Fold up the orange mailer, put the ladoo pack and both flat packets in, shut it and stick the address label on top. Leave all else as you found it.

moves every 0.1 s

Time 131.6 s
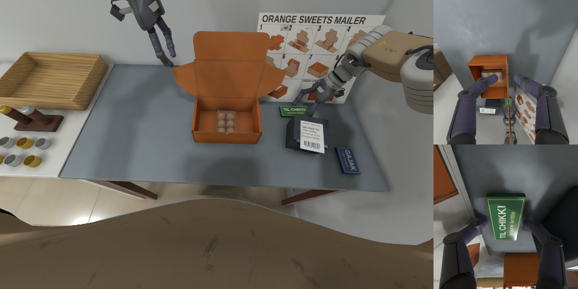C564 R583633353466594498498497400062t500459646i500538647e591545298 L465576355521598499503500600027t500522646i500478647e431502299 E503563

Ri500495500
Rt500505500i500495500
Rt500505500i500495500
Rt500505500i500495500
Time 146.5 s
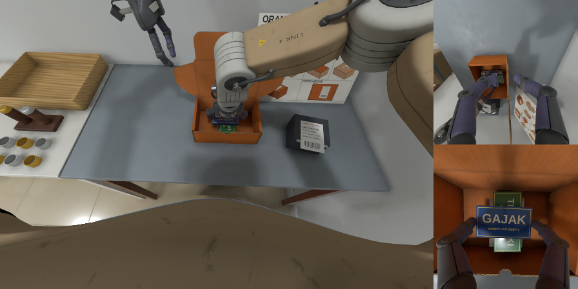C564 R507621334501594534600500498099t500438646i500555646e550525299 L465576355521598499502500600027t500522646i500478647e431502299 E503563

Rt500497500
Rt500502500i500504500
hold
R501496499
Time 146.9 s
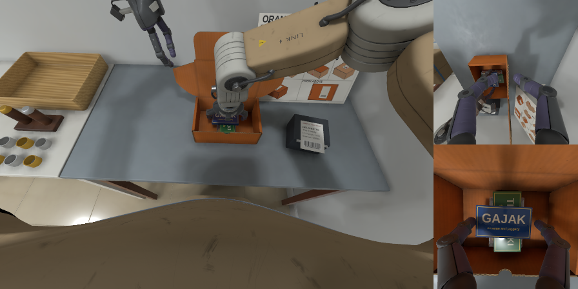C564 R508621334501594534600500498106t500438646i500561646e550525299 L465576355521598499502500600027t500522646i500478647e431502299 E503563

R501491499
R501481499
R500467497
R500464496
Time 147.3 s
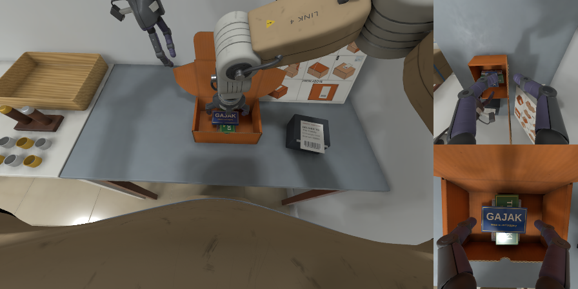C564 R507611334501594535600500497106t500438646i500561646e552520298 L465576355521598499502500600027t500522646i500478647e431502299 E503563

R501477497
hold
hold
hold
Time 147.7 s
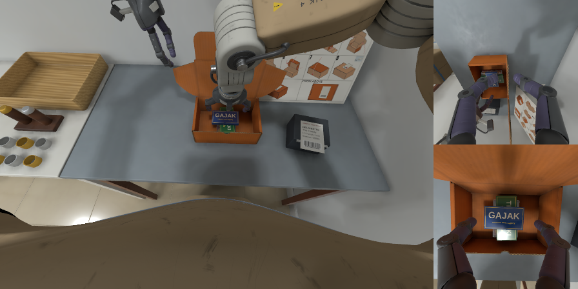C564 R508608334501594534600500497106t500438646i500561646e552516298 L465576355521598499502500600027t500522646i500478647e431502299 E503563

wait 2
R502499499
R503499499
hold
R501498499
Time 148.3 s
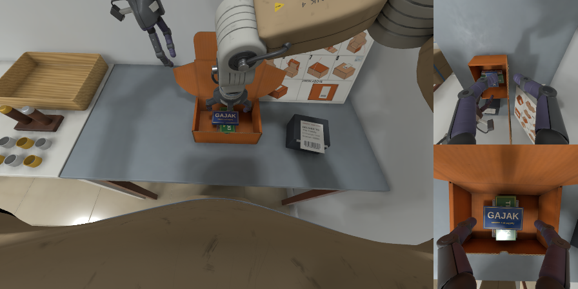C564 R508608334501594534600500497106t500438646i500561646e553516298 L465576355521598499502500600027t500522646i500478647e431502299 E503563

hold
Rt500502500i500498500 Lt500498500i500501500
R518487496498507502500t500513500i500487500 Lt500497499i500504499
R544468493495518505500 Lt500493498i500510497
R559457492493525508500i500487500e558469494 Lt500499500i500501500
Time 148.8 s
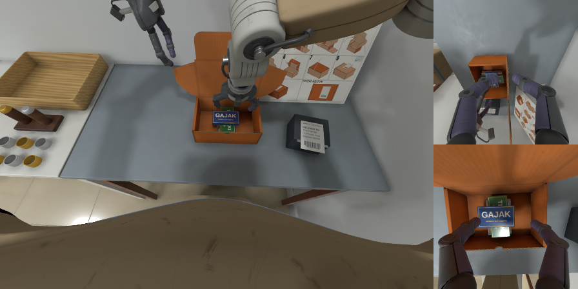C564 R517602333502595531599503485086t500449646i500551646e562512298 L465576355521598499502500600020t500519645i500482646e432502299 E503563

R560456492493527509500t500504500i500487500e558468487 Lt500502501
R556459493492529508500t500503500i500487500e551471482
R548464494491529508500t500505500i500488500e541478481
R539470496491528508500t500508500i500488500e533486484
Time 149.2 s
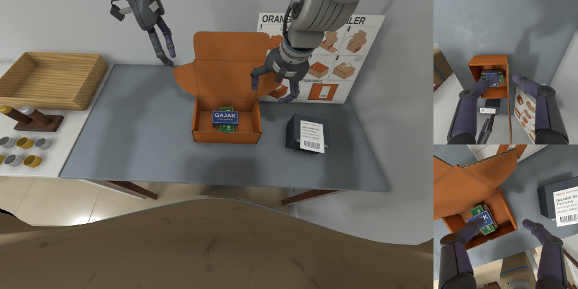C564 R539585330500598520584511447066t500454646i500537646e584500291 L465575355521598499503500600023t500520646i500481646e431502299 E503563

R531475497491528508500t500509500i500488500e523489487
R522482500491528508500t500512500i500488500e513493491
R514487504491529508500t500512500i500490500e507500497
R508491515491529508500t500512500i500496500e497507505
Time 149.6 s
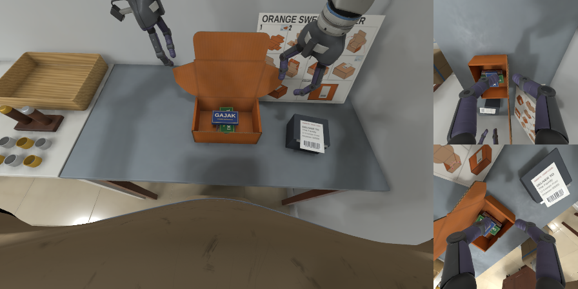C564 R549577331494599509553511416039t500467646i500523646e592497287 L465576355521598499502500600023t500520646i500481646e431502299 E503563

R505493529491530509500t500512500i500497500
R504495539492530509500t500503499i500493498 L500499498
R503497542493528508500t500510497i500480493 L501499498
R503499540493525507500t500504499i500495498e451519519 L502500497
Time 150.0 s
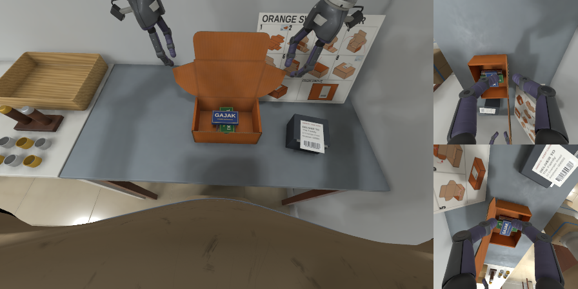C564 R551576346483599500512503401019t500478645i500514644e583502293 L465575355521598499502500600023t500520646i500481646e431502299 E503563

R499506526496517504500t500500501i500506502e464520515 L503508497
R495515510500507501500t500498502i500511504 L504518497
R495525500 L505525497
R495527498 L506526498
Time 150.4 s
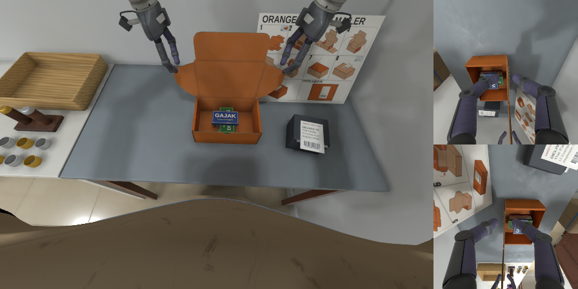C564 R550582353479598499497498400023t500479646i500519646e575509297 L467583355521598499502500600023t500520646i500481646e431506300 E503563

R497518498 L504517498
hold
R500499497 L499500497500500500500
hold
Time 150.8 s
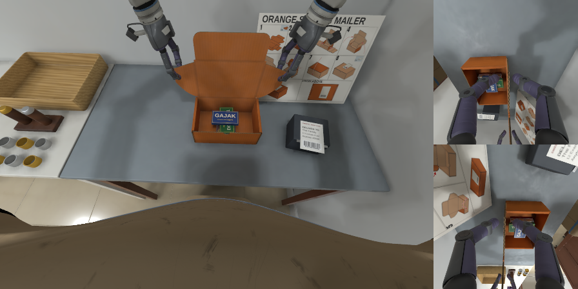C564 R549587353479598500497499400024t500479646i500520646e577512298 L468587355521598499503500600023t500520646i500481646e430508301 E503563

L500499498
hold
hold
R499499496
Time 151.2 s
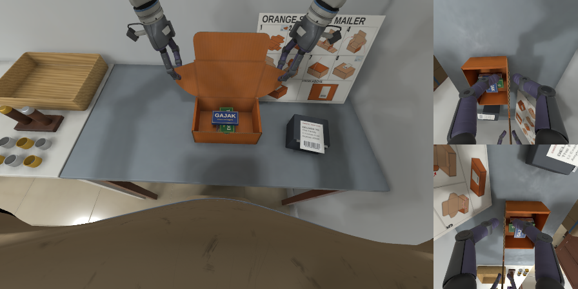C564 R549587353479598500497499400024t500479646i500520646e577512298 L468587355521598499503501600023t500520646i500481646e431508302 E503563

hold
hold
hold
Rt500505500i500496500 Lt500495500i500504500
hold
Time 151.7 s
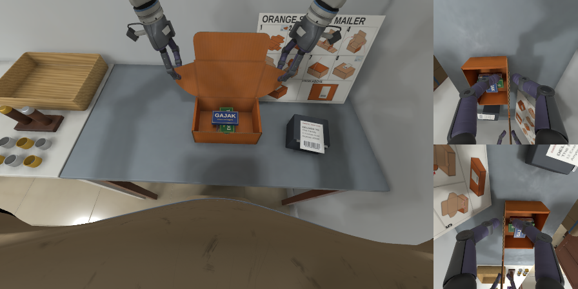C564 R548587353479598500497499400019t500482646i500518646e577512298 L468587355521598499503501600019t500518646i500482646e431508302 E503563

Rt500505500i500496500 Lt500494500i500504500
Rt500505500i500496500 Lt500494500i500504500
Rt500505500i500496500 Lt500495500i500504500
Rt500505500i500496500 Lt500494500i500504500
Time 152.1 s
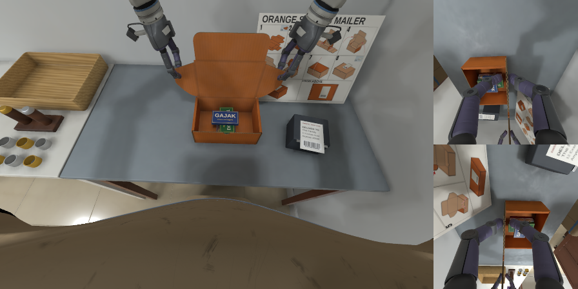C564 R548587353479598500497499400008t500488646i500513646e577512298 L468587355521598499503501600008t500511646i500487646e431508302 E503563

Rt500505500i500496500 Lt500494500i500505500
Rt500505500i500496500 Lt500494499i500505500
Rt500505500i500495500 Li500505500
Rt500501500i500495500 Li500503499
Rt500502499i500497499 Lt500494497i500509496
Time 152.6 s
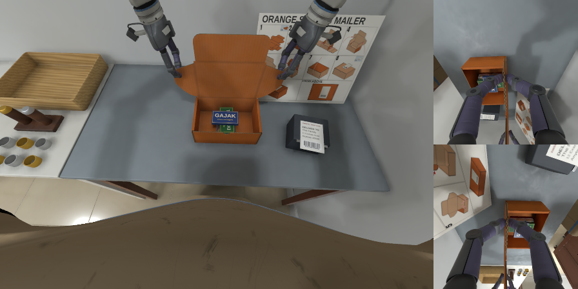C564 R548587353479598500497499400000t500493646i500510647e577512298 L468587355521598499503501600000t500507646i500490647e431508302 E503563

Rt500506497i500491496 Lt500490495i500514493
Rt500511495i500486493 Lt500489494i500515492
Rt500511494i500485492 Lt500489495i500515493
R499500494500507500500t500511495i500485493 L500499494500493500500i500515493
R498500486500522500500 L500498487500478500500
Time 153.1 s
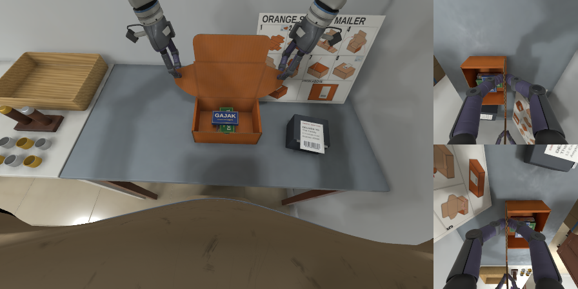C564 R548587351480598501489499401000t500494645i500508646e578512297 L468588353521598501494501600000t500506646i500491646e429508301 E503563

R496500480501533500500i500485493e535500493 L502498481501467500500
R493499480501536500500e527500493 L505498480501464500500
R490499482500537501500e514498495 L508498481500463500500
R487499484500538501500e504496497 L512498482500462499500
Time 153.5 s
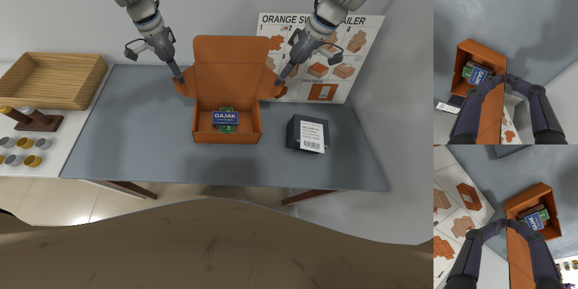C564 R547588345483598511445500416000t500494646i500508646e591511294 L469587348517598511450499586000t500506646i500492646e419508301 E503563

R485499485500538500500e495494499 L514499484500462499500
R483499487500538500500e487495502 L516499486499462499500
R482499489500538501500e480493503 L517499487500462499500e523497501
R482500490501538501500e475490503 L519500488501462499500e528492499
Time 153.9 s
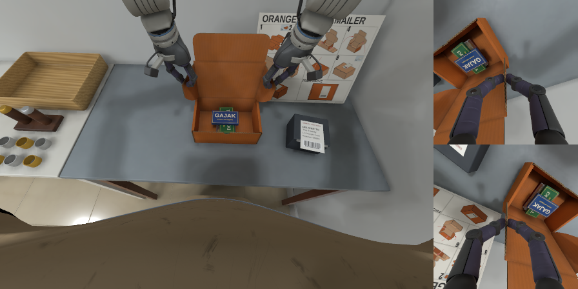C564 R541587341491598519409500458000t500494646i500508646e588507294 L475587342510598519411500546000t500506646i500492646e423508301 E503563

R482501490502537501500e473490502 L518500489503464499500e530490497
R483503490505534501500e473490501 L517502489505467499500e530491495
R485506487508528502500e479494501 L514505486508471498500e524493495
R488510483512522502500 L510509482512478497500e517498498
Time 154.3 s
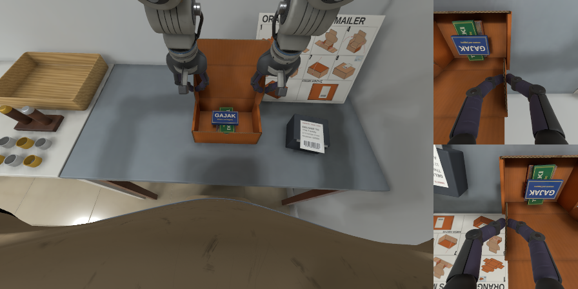C564 R533589336502595531401499510000t500494646i500508646e578503294 L482589337499595531400501495000t500506646i500492646e434504300 E503563

R493513481516513502500 L506512480515487496500e511503500
R495516481518506501500e486502502 L503515479517494497500e515500498
R498519481518501500500e477500502 L500518479518499498500e524499495
R501520482518497499500e468503502 L498519481518503500500
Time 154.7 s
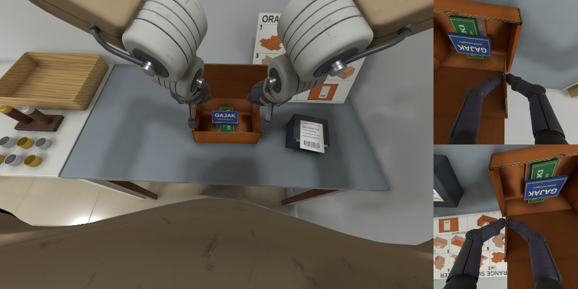C564 R532595330504586551402494518000t500494646i500508646e571503295 L483595331499586551401506488000t500506646i500492646e442503299 E503563

R502519485517496498500e459506501 L497519484516504501500
R502518488515496497500e452511500 L496517488515504502500e533524500
R501513491511496497500e458513499 L497513491512503502500e527525501
R500507495506498498500 L500506495506502501500
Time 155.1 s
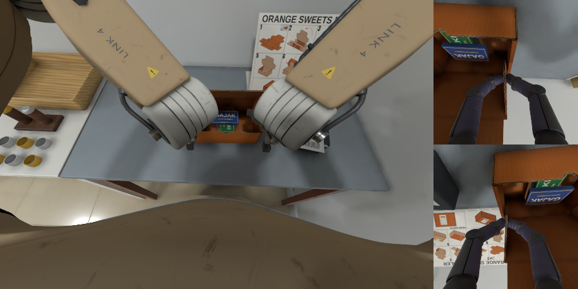C564 R533602325503572569401494510000t500494646i500508646e553506295 L482602326501572569400506496000t500506646i500492646e455511298 E503563

hold
R500499499500500500500 L500499499
hold
hold
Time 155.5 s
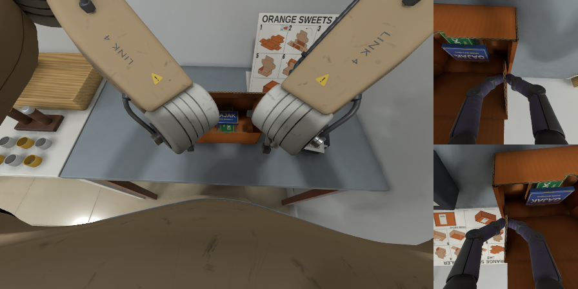C564 R533602325503572569401494510000t500494646i500508646e551507294 L482602326501572569400505496000t500506646i500492646e457512298 E503563

R499499499t500506497i500492497
Rt500501500i500499500
R499498498499500500500t500498500i500502500
R500497498t500496500i500504500
R500495497498499500500t500490499i500509499
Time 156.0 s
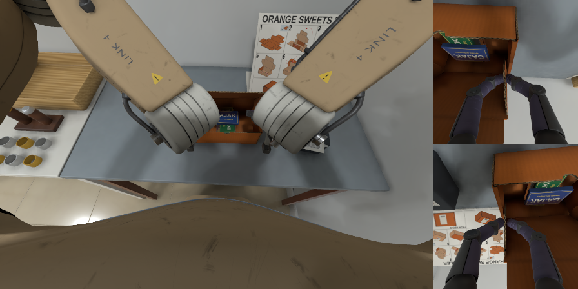C564 R533602324503573569401494510005t500489647i500511646e552507294 L482602326501572569400505496000t500506646i500492646e457512298 E503563

R499493495497499500500t500479498i500521500
R499488490493499500500t500468498i500530501
R503483487491498500500t500473499i500523501
R521481490492490498500t500488500i500513500e557478493
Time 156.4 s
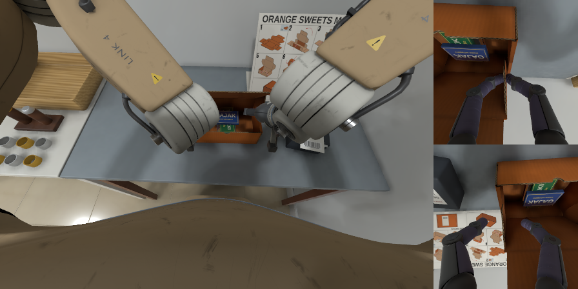C564 R534597320500579561400496506065t500456645i500538647e560501293 L482602326501572569400506496000t500506646i500492646e457512298 E503563

R540482494494480496500t500499501e590485488
R548481496496474496500t500503501e615499477
R537475499496469495500e613510462
R520467503495464494500e590512453
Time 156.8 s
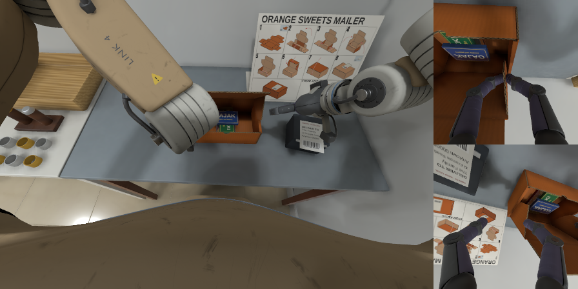C564 R550588320483584552406501467065t500458646i500541647e601498284 L481602326501572569400505496000t500506646i500492646e456512298 E503563

R498455511494457493500e553505461
R481446521494453492500e514493482
R469453524495455493500e484487505
R462469522495461494500e466487520
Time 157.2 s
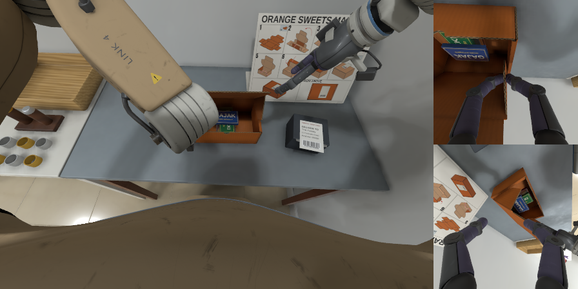C564 R541569328466590528444504417065t500459646i500541647e611496275 L481602326501572569400505496000t500506646i500492646e456512298 E503563

R457486518496468495500e454491527
R453496515497473496500
R446500514497476497500
R440502513498479497500
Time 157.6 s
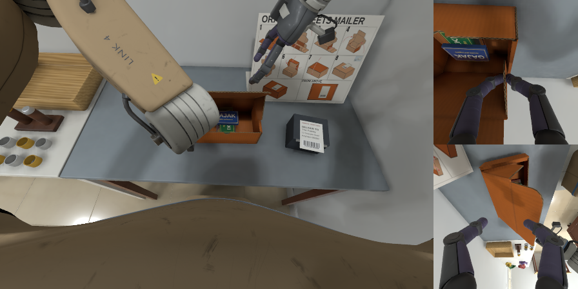C564 R523568334464593510477501403065t500459646i500541647e588494286 L482602326501572569400505496000t500506646i500492646e456512298 E503563

R432505511499483497500
R429507508499487498500
R450510497500492499500
R481511487
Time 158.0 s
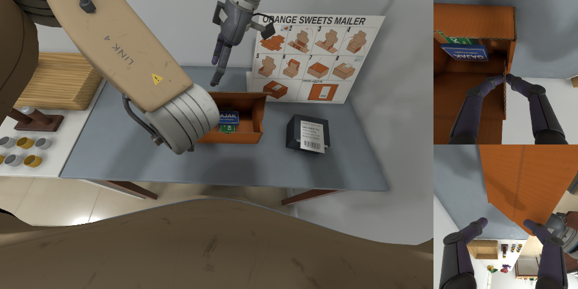C564 R497572335467594500499500400065t500459646i500541647e561498291 L482602326501572569400506496000t500506646i500492646e458512298 E503563

R500506488
hold
hold
hold
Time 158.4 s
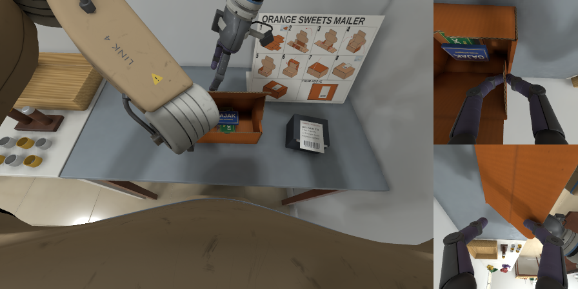C564 R497573333466594501498500400065t500459646i500541647e562498292 L482602326501572569400505496000t500506646i500492646e457512298 E503563

hold
hold
R501500499
R501500500
hold
